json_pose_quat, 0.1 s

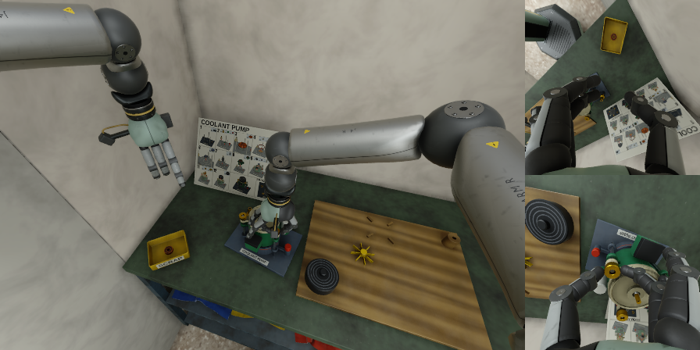R 513 -48 1020, 0 1 -100, 9 100 1, 23, tips 0 -21 144, 23 78 145, 0 19 145, -23 79 145. L 588 250 1226, 0 0 -100, 87 49 0, 35, tips 0 27 145, 23 -26 146, 0 -26 146, -23 -103 129. Base. Head -1 45. Camera 138 0 1636, 70 -1 -71, -2 -100 0
{"right": {"position": [0.513, -0.048, 1.020], "rotation": [0.002, -0.046, -0.999, -0.004], "gripper": 0.023, "thumb": [0.000, -0.021, 0.144], "index": [0.023, 0.078, 0.145], "middle": [0.000, 0.019, 0.145], "ring": [-0.023, 0.079, 0.145]}, "left": {"position": [0.588, 0.250, 1.226], "rotation": [0.002, -0.505, -0.863, 0.001], "gripper": 0.035, "thumb": [0.000, 0.027, 0.145], "index": [0.023, -0.026, 0.146], "middle": [0.000, -0.026, 0.146], "ring": [-0.023, -0.103, 0.129]}, "base": [0.000, 0.000, 0.000], "head": [-0.019, 0.786]}

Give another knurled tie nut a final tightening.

{"right": {"position": [0.513, -0.048, 1.027], "gripper": 0.024, "thumb": [0.000, -0.022, 0.144], "index": [0.023, 0.089, 0.140], "middle": [0.000, 0.020, 0.146], "ring": [-0.023, 0.089, 0.139]}, "left": {"position": [0.588, 0.250, 1.225]}}
